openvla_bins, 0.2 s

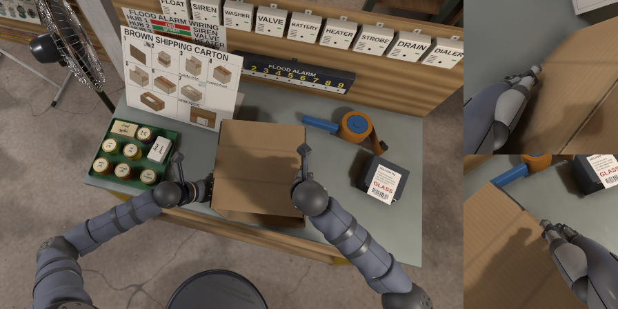R 138 76 830, -56 3 82, 82 -5 57, 29, tips 56 104 74, 26 144 96, 4 151 104, -18 144 98, -40 123 85. L 6 93 919, 99 2 14, 14 3 -99, 26, tips 56 -104 74, 26 -139 102, 5 -151 104, -17 -143 100, -40 -123 85. Base. Camera 992, -1 -37 -93

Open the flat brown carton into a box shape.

152 132 128 144 113 129 78 128 128 128 128 128 128 128 128 128 128 128 128 128 128 128 138 130 128 146 103 135 74 127 128 128 128 127 127 128 127 127 128 128 128 128 128 128 128 128 128
